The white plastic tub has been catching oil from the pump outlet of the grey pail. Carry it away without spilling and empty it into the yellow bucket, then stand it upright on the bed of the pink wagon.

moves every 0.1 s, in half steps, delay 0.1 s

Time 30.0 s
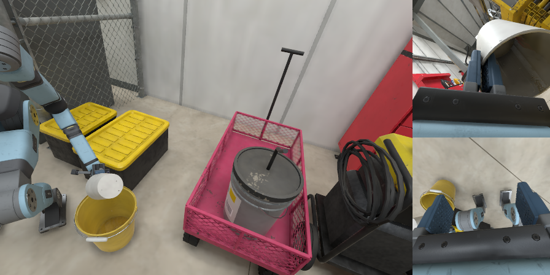C536 R341613248500600500409500458094e241566245 L399679400547436440518574435007e323634468

hold
hold
hold
hold
hold
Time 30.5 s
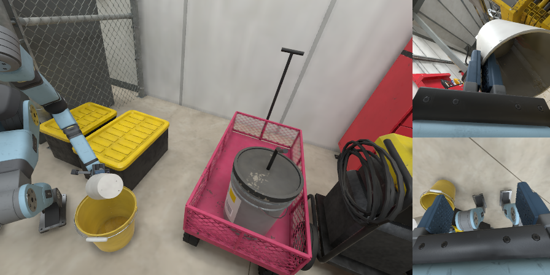C536 R341613248500600500409500458094e241566245 L399679400547436440518574435007e323634468

hold
hold
hold
hold
hold
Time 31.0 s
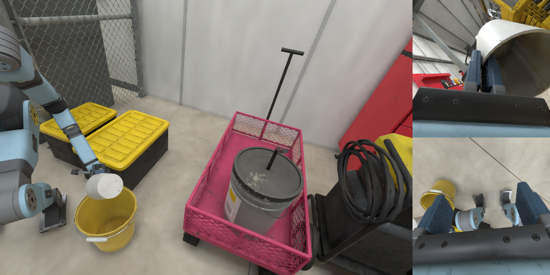C536 R341613248500600500409500458094e241566245 L399679400547436440518574435007e323634468

hold
hold
hold
hold
hold
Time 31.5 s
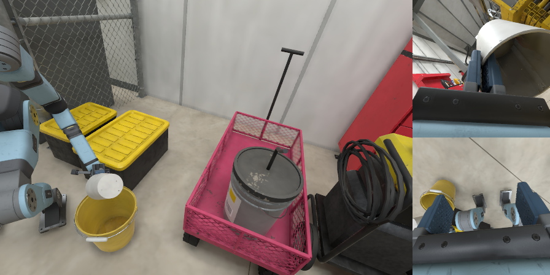C536 R341613248500600500409500458094e241566245 L399679400547436440518574435007e323634468

hold
hold
hold
hold
hold
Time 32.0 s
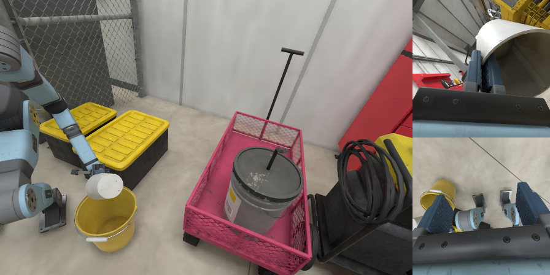C536 R341613248500600500409500458094e241566245 L399679400547436440518574435007e323634468

hold
hold
hold
hold
hold
